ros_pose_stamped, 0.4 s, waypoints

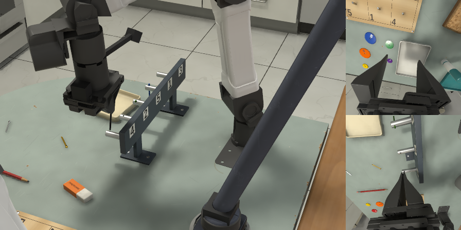R 282 -134 119, 0 -7 -100, -100 -6 0, 2. L 397 293 109, -3 -9 -100, -3 100 -9, 75. Camera -222 607 727, 37 -73 -58, -90 -44 -1
right_pose: {position: {x: 0.2824, y: -0.1338, z: 0.1192}, orientation: {x: 0.728, y: -0.684, z: 0.026, w: 0.027}}
right_gripper: {position: 0.0025}
left_pose: {position: {x: 0.3974, y: 0.2934, z: 0.1091}, orientation: {x: 0.016, y: -0.999, z: 0.045, w: 0.014}}
left_gripper: {position: 0.0750}

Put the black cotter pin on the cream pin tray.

right_pose: {position: {x: 0.3043, y: -0.1637, z: 0.1194}, orientation: {x: 0.728, y: -0.684, z: -0.027, w: -0.031}}
right_gripper: {position: 0.0000}
